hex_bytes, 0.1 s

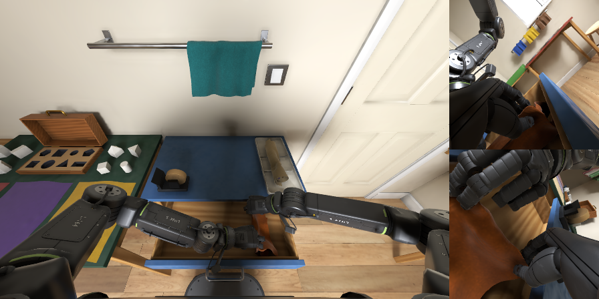R 113 607 244, 0 95 33, -100 0 0, 0, tips 15 35 103, 19 47 105, 8 47 105, -8 36 47, -18 35 43. L 112 608 125, 49 86 9, -87 50 0, 0, tips 13 -34 103, 20 -46 105, 4 -46 104, -8 -36 47, -18 -35 43. Base. Head 0 46. Camera 1384, 0 72 69, 100 0 0

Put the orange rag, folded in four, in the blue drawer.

80B82A830800800800FFF8008008008008008008008008008008008008008008007FD83A8197C3800806FFF800800800800800800800800800800800800800800800800800800800800
